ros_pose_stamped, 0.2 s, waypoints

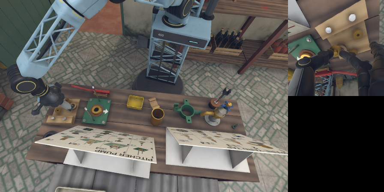R 735 -434 78, -14 9 -99, -25 -97 -5, 14, tips 0 -18 175, 30 96 176, 0 19 179, -30 95 176. Base. Camera 964 27 780, -50 -10 -86, -27 96 5
pose: {position: {x: 0.7345, y: -0.4340, z: 0.0778}, orientation: {x: -0.989, y: 0.123, z: 0.074, w: 0.034}}
gripper: {position: 0.0139}
thumb: {thumb_x: 0.0000, thumb_y: -0.0183, thumb_z: 0.1751}
index: {index_x: 0.0303, index_y: 0.0959, index_z: 0.1760}
middle: {middle_x: 0.0000, middle_y: 0.0189, middle_z: 0.1787}
ring: {ring_x: -0.0303, ring_y: 0.0950, ring_z: 0.1764}
base: {forward: 0.0000, left: 0.0000, turn_left: 0.000}

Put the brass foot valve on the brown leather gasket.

pose: {position: {x: 0.7224, y: -0.3961, z: 0.1155}, orientation: {x: -0.991, y: 0.119, z: 0.055, w: 0.023}}
gripper: {position: 0.0000}
thumb: {thumb_x: 0.0000, thumb_y: -0.0061, thumb_z: 0.1699}
index: {index_x: 0.0303, index_y: 0.0943, index_z: 0.1759}
middle: {middle_x: 0.0000, middle_y: -0.0038, middle_z: 0.1678}
ring: {ring_x: -0.0303, ring_y: 0.0948, ring_z: 0.1765}
